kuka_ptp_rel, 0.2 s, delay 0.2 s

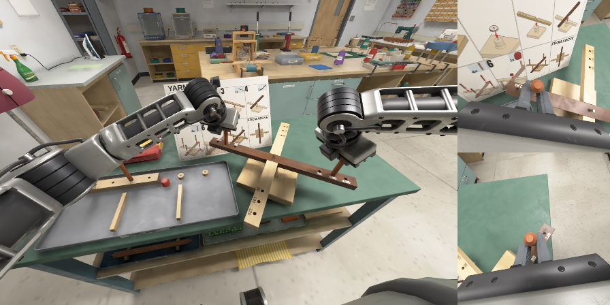R joints 114 70 -118 133 -111 112 140, 338 -387 172, 9 -62 -78, -99 -14 0, 13. L joints 73 5 -69 84 -136 75 41, 551 -104 173, 56 -34 -76, -53 -85 0, 13. Torso joints 404. Base. Head -13 43. Camera 121 -18 463, 72 -16 -68, -22 -98 0

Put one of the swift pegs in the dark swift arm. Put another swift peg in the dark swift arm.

R: GRIP(31.2)
L: GRIP(32.7)
